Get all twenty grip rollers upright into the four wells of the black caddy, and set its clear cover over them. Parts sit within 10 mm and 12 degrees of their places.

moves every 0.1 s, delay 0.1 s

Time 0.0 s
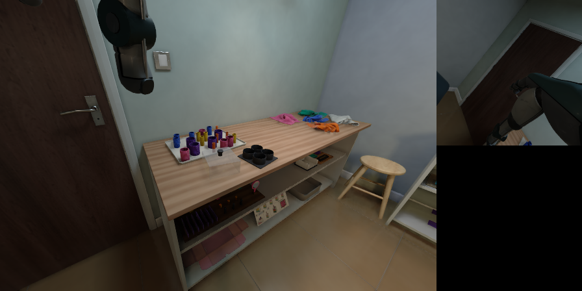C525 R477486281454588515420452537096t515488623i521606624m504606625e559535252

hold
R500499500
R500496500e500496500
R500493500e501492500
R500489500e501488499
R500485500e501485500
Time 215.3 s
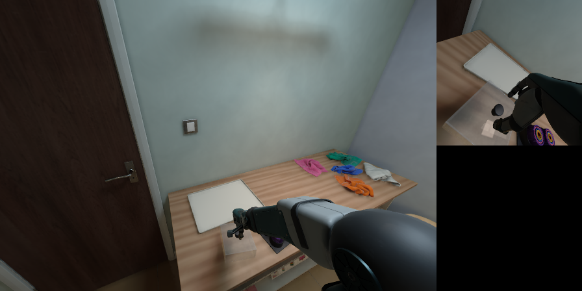C525 R522652360500600500483500598030t515515625i515578626m506543574e541534273

R499516500t500503499i500497499m500500499
R500513500t500501500i500498500m500501500
R500508500i500496500
R500504499t500504499i500493499m500500498
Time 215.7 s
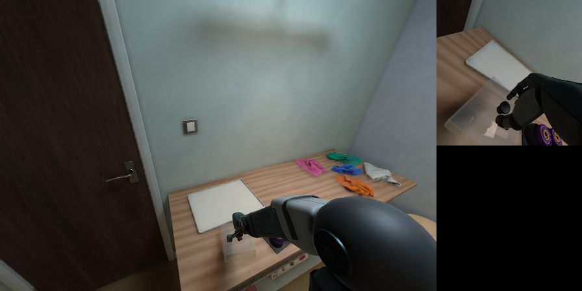C525 R522657360500600500482500598026t515518624i515574626m506544574e540535277

Rt500501500i500501500m500500501
R500500500i500503500m500500501
hold
Rt500505500i500495500
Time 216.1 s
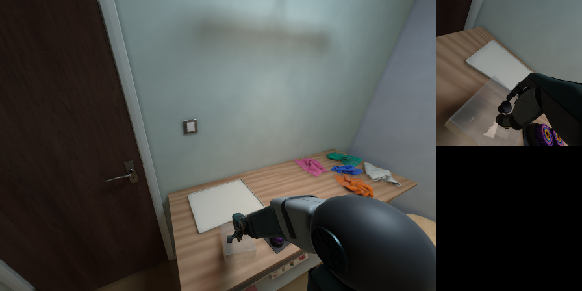C525 R521658360500600500482500598024t515520624i515574625m506544574e540536278

Ri500495500
Rt500505500i500495500
Rt500504500i500495500
Rt500504500i500495500
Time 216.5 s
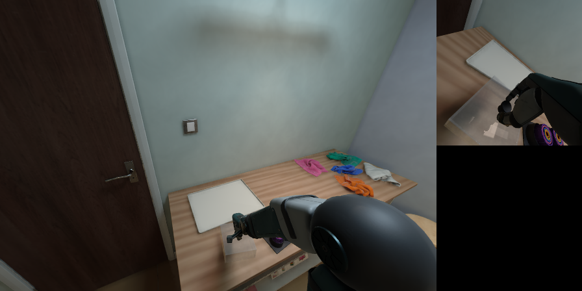C525 R521658360500600500482500598016t515525624i515568626m506544574e540536278

Rt500504500i500495500
Rt500504500i499500500
Rt500504499i500495499m500500499
Rt500508498i501490497m500500497
Rt501512496i502485495
R500499500i502487496m500500497
R500492500t501513496i502487496m500500497
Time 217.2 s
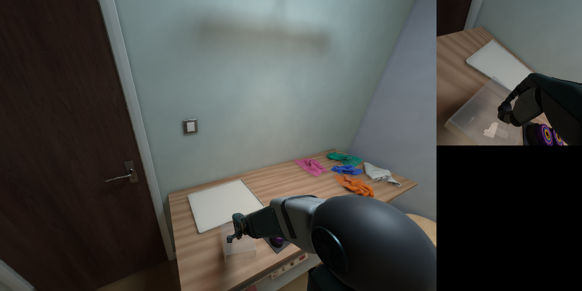C525 R521658360500600500482500598011t515528624i515564625m506544572e540536278

R500483500m500500497
R500469500m500500497
R500459500
R500459500m500500497
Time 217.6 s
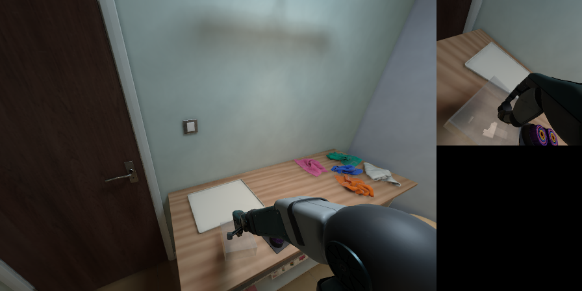C525 R521651359500600500482500598011t515528624i515564625m507544568e541534272

R500467500
R500479500m500500497
R500489500
R500495500m500501498
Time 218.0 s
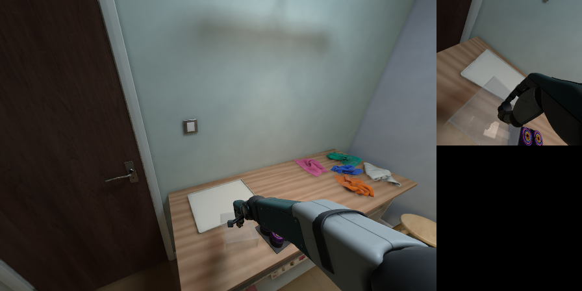C525 R521637359500600500482500598011t515528624i515564625m507544565e543533261

hold
hold
hold
hold
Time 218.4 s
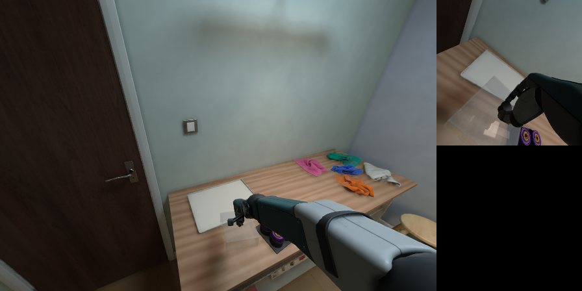C525 R521635359500600500482500598012t515528624i515564625m507545563e543533260

B500500498
B500500493
B500500485
B500500477
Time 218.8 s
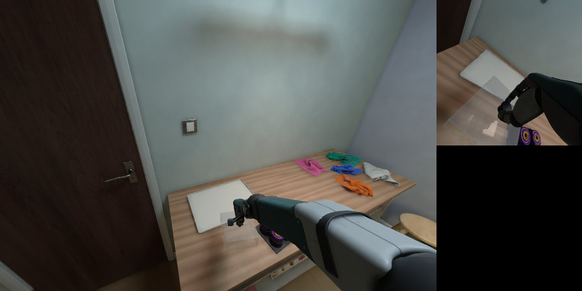C525 R521636359500600500482500598012t515528624i515564625m507545563e543533260

B500500470
B500500463
R501500500 B500500456
B500500449
